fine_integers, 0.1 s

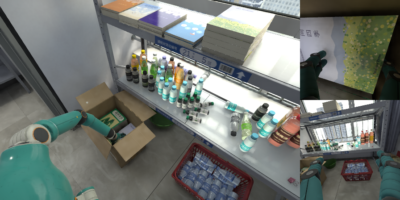R 331 -387 768, 91 41 -7, 40 -91 -8, 126, tips 0 -75 146, 12 74 147, -12 74 147. L 454 444 223, 25 8 -96, -95 -19 -26, 126, tips 0 78 141, 12 -66 147, -12 -65 146. Base. Camera 355 -261 1477, 33 58 -74, 86 -51 -2
33066,-38678,76759,-20455,-3493,-18753,12610,0,-7488,14559,1152,7366,14673,-1151,7366,14673,45420,44416,22258,-22537,18365,-2117,12610,0,7842,14148,1152,-6583,14667,-1152,-6547,14640,0,0,0

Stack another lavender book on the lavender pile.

33079,-38672,76758,-20464,-3496,-18747,12610,0,-7488,14559,1152,7366,14673,-1152,7366,14673,46196,44569,22512,-22403,18267,-2300,11048,0,5488,14800,1152,-6564,14624,-1152,-6598,14566,8,1,-2
